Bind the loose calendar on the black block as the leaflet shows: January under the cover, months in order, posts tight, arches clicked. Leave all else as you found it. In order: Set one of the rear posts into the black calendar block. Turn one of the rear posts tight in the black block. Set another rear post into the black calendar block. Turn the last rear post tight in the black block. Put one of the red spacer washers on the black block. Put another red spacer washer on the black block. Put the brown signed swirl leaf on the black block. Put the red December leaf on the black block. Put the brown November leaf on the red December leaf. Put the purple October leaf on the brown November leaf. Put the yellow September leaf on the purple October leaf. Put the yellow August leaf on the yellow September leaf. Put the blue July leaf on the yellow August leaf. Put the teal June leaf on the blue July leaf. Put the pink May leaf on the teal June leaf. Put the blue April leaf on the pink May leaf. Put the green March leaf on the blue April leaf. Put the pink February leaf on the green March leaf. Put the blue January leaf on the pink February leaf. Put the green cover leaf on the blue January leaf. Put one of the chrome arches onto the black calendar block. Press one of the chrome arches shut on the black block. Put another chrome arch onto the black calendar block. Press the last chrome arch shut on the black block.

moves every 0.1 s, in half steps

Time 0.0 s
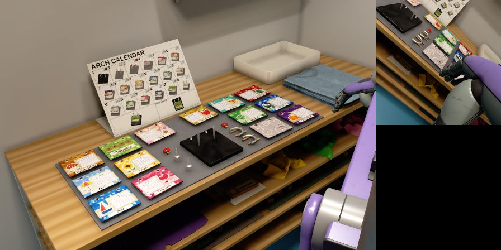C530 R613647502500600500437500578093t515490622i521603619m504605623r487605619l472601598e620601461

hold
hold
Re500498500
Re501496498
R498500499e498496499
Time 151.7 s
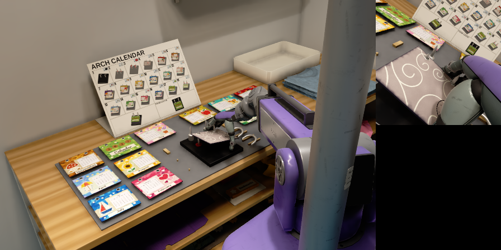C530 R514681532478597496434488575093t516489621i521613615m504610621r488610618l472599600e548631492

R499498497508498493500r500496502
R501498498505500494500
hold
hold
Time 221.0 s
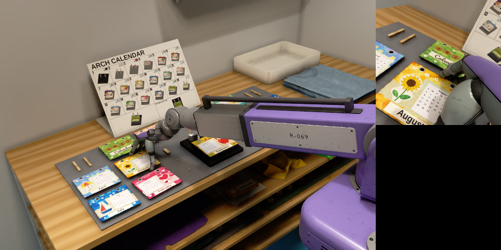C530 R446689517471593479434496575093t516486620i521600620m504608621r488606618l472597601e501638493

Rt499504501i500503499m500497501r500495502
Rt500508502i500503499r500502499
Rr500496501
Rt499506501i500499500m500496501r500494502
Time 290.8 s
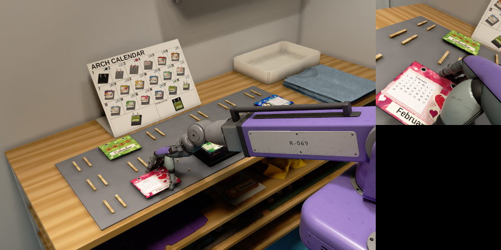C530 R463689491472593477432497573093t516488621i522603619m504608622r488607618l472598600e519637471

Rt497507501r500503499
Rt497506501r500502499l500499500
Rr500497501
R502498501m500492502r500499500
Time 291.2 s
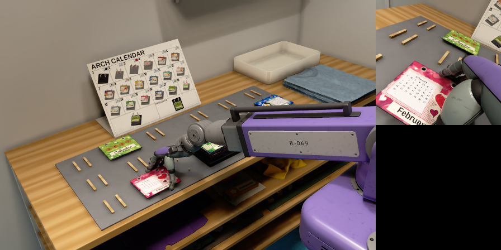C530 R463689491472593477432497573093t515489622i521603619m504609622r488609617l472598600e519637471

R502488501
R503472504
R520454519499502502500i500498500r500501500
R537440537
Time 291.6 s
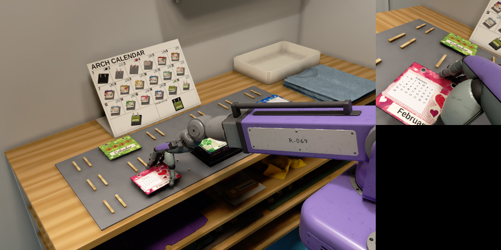C530 R464684492471593477433497574093t515489622i521601620m504609622r488610617l472598600e520633472

R557440556t499504500i500499500
R568448569m500493501r500499501
R577456573
R584462572r500497501
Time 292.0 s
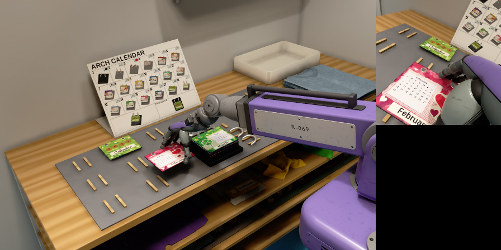C530 R477673505471593477433497574093t515490621i521600620m503609622r488610617l472598600e531624482

R587468571499500502500r500496502
R588474570
R591480569m501492502r500497501
R591488564r500496502
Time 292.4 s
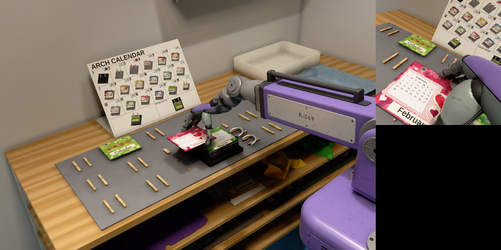C530 R496667520470592476433497574093t515490621i521600620m503609622r487609618l472598600e546620493

R587500558
R579510552500502500500
R558514536
R537514521500500500500
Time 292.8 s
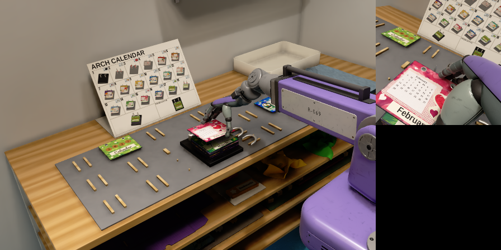C530 R512669531469592477433497575093t515489621i521600620m503608622r487608619l472598600e559621502

R516508508t497505501r500498501
R505502503
hold
hold
hold
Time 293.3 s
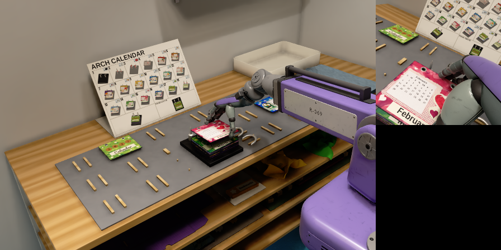C530 R513670532469592477433497574093t515489621i521600620m503608622r487608618l472598600e560622503

hold
R501500498
R499500497
hold
hold
R502498501
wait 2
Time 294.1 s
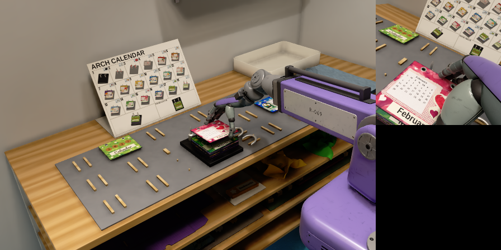C530 R513670532469592477433497574093t515489621i521600620m504608622r487608618l472598600e560622503

R501498498503502499500
R500500500504502497500t499505500i500499500m501492501r501499500
R500500500503502495500
hold
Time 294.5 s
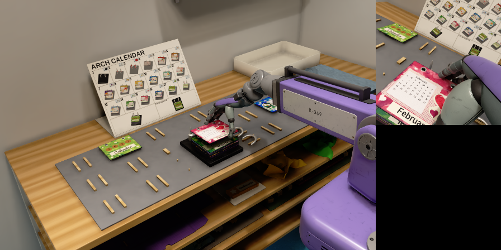C530 R513670532471593478434497575093t515489621i521600620m504608622r488609618l472598600e559622502

Rt498505501m501494502
hold
Rm500492502
hold
R501500498
R501506498
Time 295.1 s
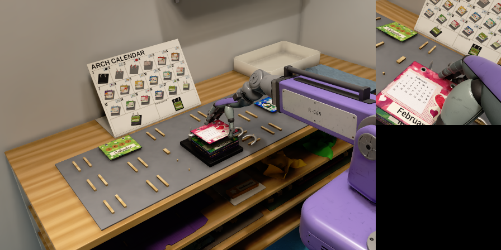C530 R513670532472593479434497575093t515489622i521600620m504608623r488609618l472598600e559622502

R501510498
R501514498
R503518499
R502522501
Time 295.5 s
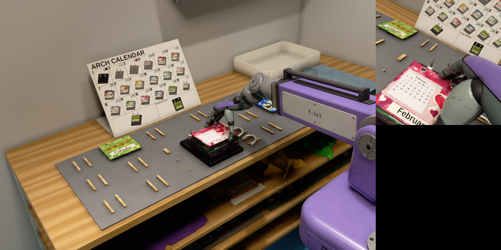C530 R513673532472593478434497575093t515489622i521600620m504608623r488609618l472598600e559624501

R502522501
R501514498
hold
hold
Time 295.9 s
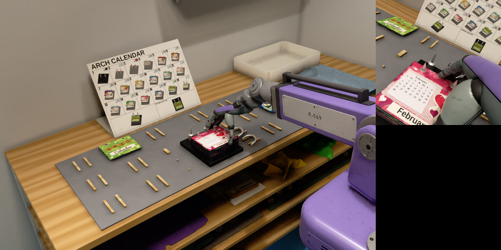C530 R513677532472593479434497575093t515489622i521599620m504608623r488609618l472598600e559627502

R502498501
hold
hold
hold
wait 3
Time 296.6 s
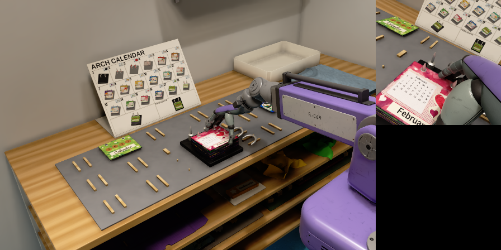C530 R513677532472593479434497575093t515489622i521599620m504608623r488609618l472598600e559627502

Rt499504500i500501500m501493501r499498501
Rt500502500m500497500r500499500
Rt500499500i500500499m500501500r501500500
Rr501501500l500501500
Rt499499500i500501500m500501500l500502499
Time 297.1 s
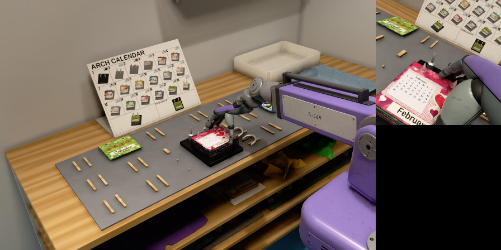C530 R513677532472593479434497575093t515488621i521600619m503610622r488610618l472598600e559627502

Rt500499499i500502499m500501499r500501499
Rt500498498i500503499m500502498r500502499l500502498
Rt500496497i500503498m500503497r500504498l500503498
Rt500497498i500505498m500502498r499505497l500505497
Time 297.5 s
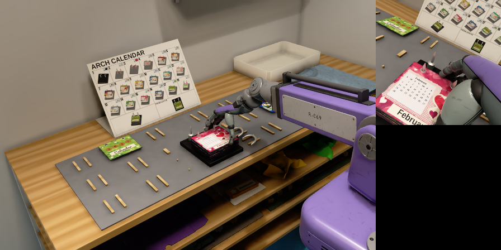C530 R513677532472593479434497575093t515486619i521603618m503612620r488612617l472601598e559627502

Ri500505498m500500499r499501499
Ri500504499r499501499l500504498
Ri500503499m501499500
Rr500498501l500502499
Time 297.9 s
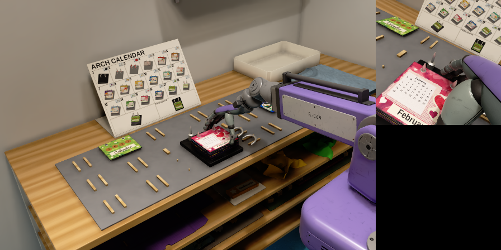C530 R513677532472593479434497575093t515484618i521608616m504612619r487615615l472606595e559627502

R500490500m500499500r500497501
R500478500
R506462505
R515452514
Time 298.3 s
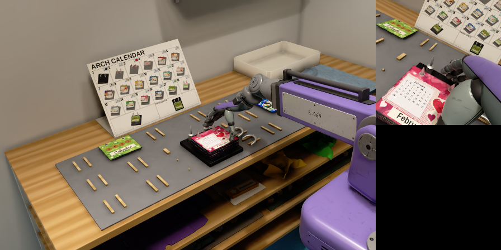C530 R513672532472593479434497575093t515484618i521609616m504611619r487612616l472607595e559623502

R533460537
R554480561
R568498577
R570506583
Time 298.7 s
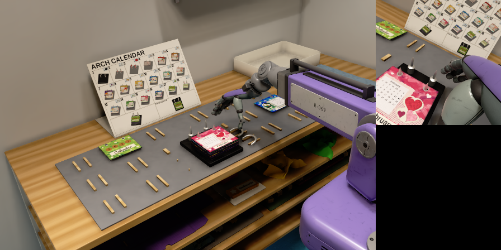C530 R523667543471593478434497575093t515484618i521609616m504611619r487612616l472607595e567620512

R570510583
R569512580
R571514581
R570514583
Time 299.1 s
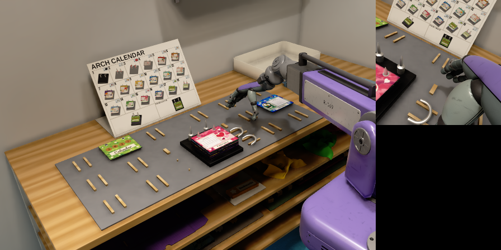C530 R538670561471593478434497575093t515484618i521609616m504611619r487612616l472607595e578622529

R569514580
R569514580
R567514579
R569514580
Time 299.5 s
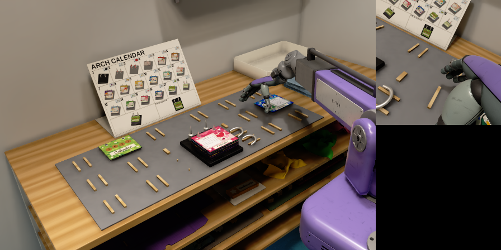C530 R552673578471593478434497575093t515484618i521609616m504611619r487612616l472607595e589625545

R569514580
R569516580
R567516579
R569514580
